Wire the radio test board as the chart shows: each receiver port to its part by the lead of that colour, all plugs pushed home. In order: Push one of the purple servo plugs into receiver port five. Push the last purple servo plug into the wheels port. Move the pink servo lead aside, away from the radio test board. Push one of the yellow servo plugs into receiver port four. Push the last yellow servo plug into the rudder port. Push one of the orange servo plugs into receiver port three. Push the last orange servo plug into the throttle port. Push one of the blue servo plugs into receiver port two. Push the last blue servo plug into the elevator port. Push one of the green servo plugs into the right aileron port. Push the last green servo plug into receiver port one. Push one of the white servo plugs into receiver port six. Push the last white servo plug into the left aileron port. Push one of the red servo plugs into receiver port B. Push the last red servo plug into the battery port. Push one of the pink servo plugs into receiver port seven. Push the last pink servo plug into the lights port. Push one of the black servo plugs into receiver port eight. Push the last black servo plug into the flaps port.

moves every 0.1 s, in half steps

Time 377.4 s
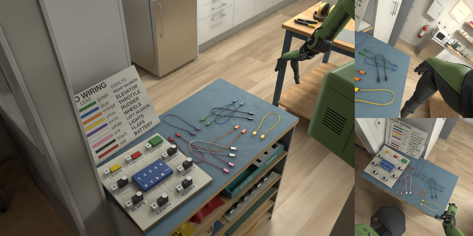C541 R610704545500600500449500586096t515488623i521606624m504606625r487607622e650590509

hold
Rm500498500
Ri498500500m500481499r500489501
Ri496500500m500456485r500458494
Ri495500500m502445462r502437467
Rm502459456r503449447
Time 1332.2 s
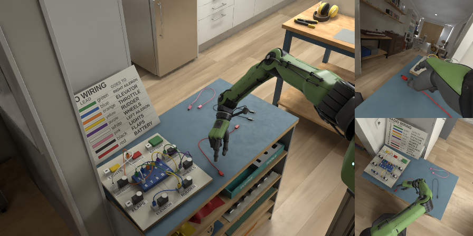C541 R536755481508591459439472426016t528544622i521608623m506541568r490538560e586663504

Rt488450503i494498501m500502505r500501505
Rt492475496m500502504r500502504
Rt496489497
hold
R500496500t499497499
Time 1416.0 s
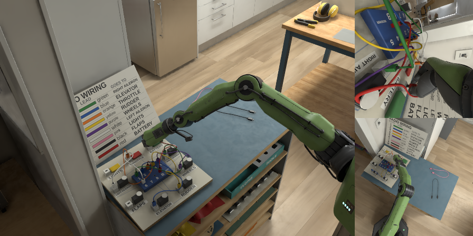C541 R458752496458574552421498439001t514535625i516558626m507545562r490543556e557675483

Rt502517494i502483493
Rt503519493i503481492
Rt503522492i504478491
Rt503523491i504477491
R502504500
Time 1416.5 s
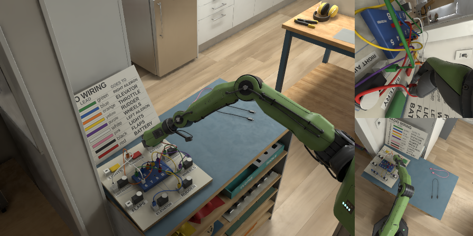C541 R458752496458574552421498439000t513536625i518558626m507545562r490543556e557675483

R502504500i502477490
hold
hold
hold
hold
R502504502
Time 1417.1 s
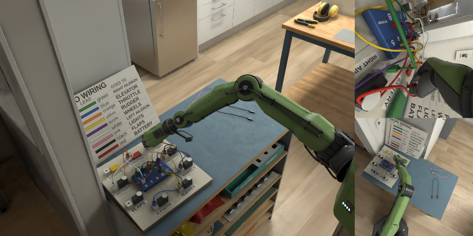C541 R458752496458574552421498439000t512537624i518558626m507545562r490543556e557675483

hold
R505504503
hold
R505504503498500500500
hold
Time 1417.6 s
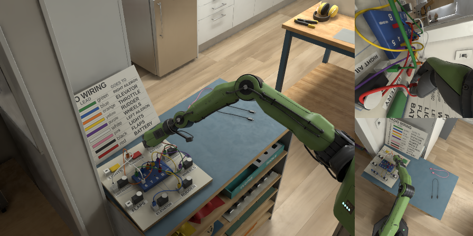C541 R459752496457574552421498438000t512538624i518559627m507545562r490543556e557675484

hold
hold
Rt504517494i501480492
Rt504514496i501482494
Rt504512497i502484495
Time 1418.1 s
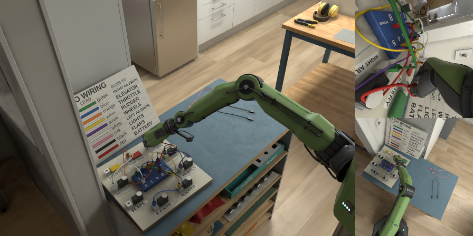C541 R459752496457574552421497439000t512538624i516560627m507545562r490543556e558675484

R502502502t504511497i503486495
Rt503510497
Ri501486496m500500501
R500502502t503509497i501487496
Rt503508498r500500501
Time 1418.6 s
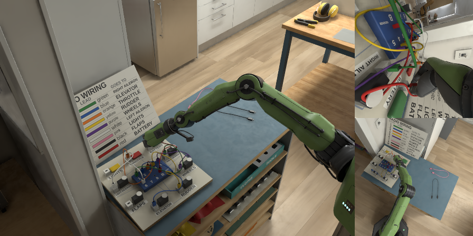C541 R459752496457574551421497439000t513538624i516560627m507545563r490543556e558675484

Ri501487496m500499501
Rm500499502r500499502
Rt503511497i502486496
R505504503t504521492i504477491m500500502r500499502
R505508503t505530486i506467484m500500501r500500501
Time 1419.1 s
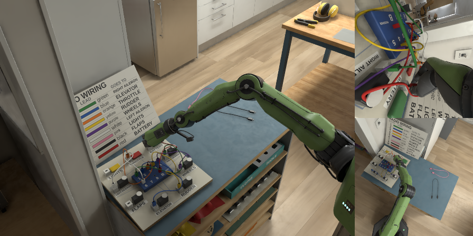C541 R459752496457574551421497438000t513538624i515560627m507544565r490542558e558675485

R505510503t505532484i507465482m500500499r500501499
R505512503t506531485m500501498
R505514503500502498500r500501498
R505518505t507530486
R505520505499502496500m500500499
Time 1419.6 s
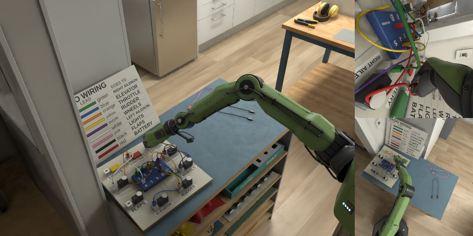C541 R459753496458574552421497439000t511540623i515561627m507545564r490543556e558675484

R503520506
R503518506
hold
hold
R501508504500500498500t509525488i506466484r500500499
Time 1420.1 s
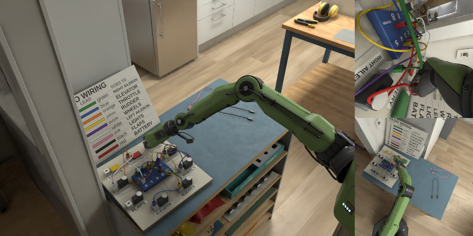C541 R459754496458574552420498440000t509541623i515561627m507545563r490543556e557676484

R498502502t508519492i505472488
R498502502t508515495i504476491
Rt507513496i503480493
R502504502500500500500t506511497i502482494
Rt504510497i499484494
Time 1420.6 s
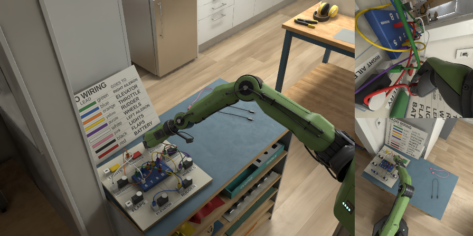C541 R459753496458574552420498440000t511539624i517561627m507545563r490543555e557675484

Rt504509497i500485495
R500500500500500500500t504508498i500486496
Ri502486496r500500501
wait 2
R500500500
hold
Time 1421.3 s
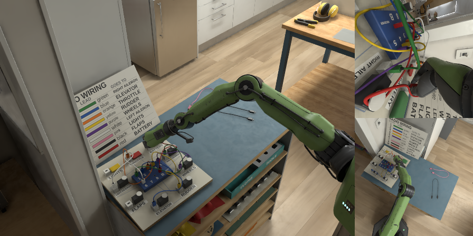C541 R459753496458574552420497440000t511537625i516559627m507545563r490543556e557675484

hold
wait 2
Rt504509497i501489496m500500502r500499501
Rt504502499i500495498r500498504
Rt504496500i500502499m500497507r500499506
Rt503495500i500504499m499499506r500498508
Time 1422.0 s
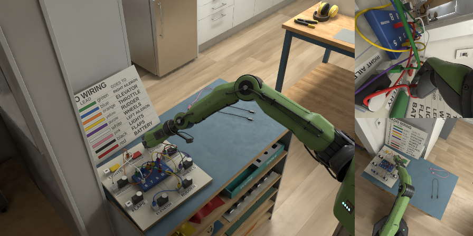C541 R459753496458574552420497440003t514534625i516560626m507543568r490542561e557675484

Rt503496500r500499506
Rt501497500m500500502
Rt500499500m500500502
Rm500500502
Rm500500502
Rm500500502
R500498500m500500502
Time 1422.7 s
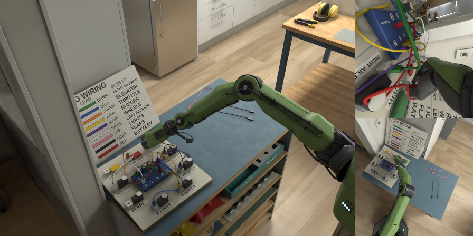C541 R459753496458574552420497440008t515531625i516563625m506543573r490540566e557675484

R500496500
R498492500498500500500
R498488500498498502500
R500486500498498502500
R500486500498498502500
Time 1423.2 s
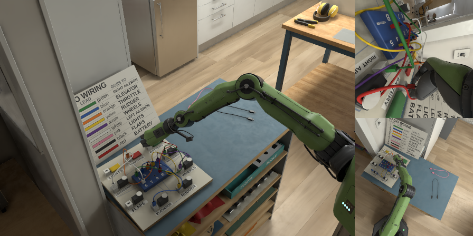C541 R459751496457574551421496439008t515531625i516563625m506543574r490540566e558675485

R500490500498498502500
hold
hold
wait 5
Rt500506500i500495500
R502502502
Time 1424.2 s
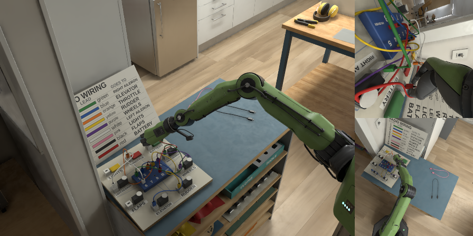C541 R459750496456574550421495439004t515533625i516561626m506543574r490540566e559675485

Rt500506500i500495500
Rt500502499i500498499
Rt501510497i502489497m500500499r500500499
Rt502518494i503482494m500500497r500500497
Rt502522492i504478492
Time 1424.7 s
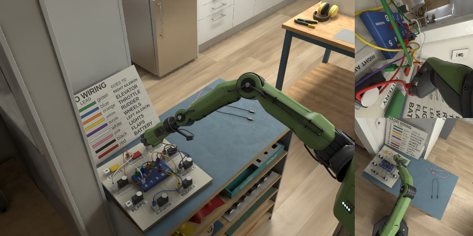C541 R459750497456574550421495439000t515536624i516559626m506544572r490541564e559675486

Ri504479491m500500497r500500497
Rm500500497r500500497
Ri500478491m500500497
Rt502520492m500500497r500500497
Rt503524490i500475489m500500497
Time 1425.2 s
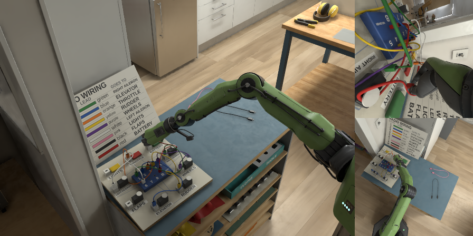C541 R459751497456574550421495439000t514537624i516559626m506544568r490541560e559675486

R500502500t505529486i506470485m500500497r500501497
R500506500502500498500t505530486i506469484m500500497
R502510502502502498500m500500497r500501498
R502512502502502498500i506468484m500501498r500501498
R504516501502502498500
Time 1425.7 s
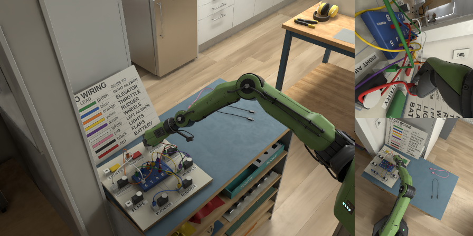C541 R459751496457574551421496439000t512538624i516559626m506544563r490542556e558675485

R503518504
hold
hold
R498504502500500500500
R498502502
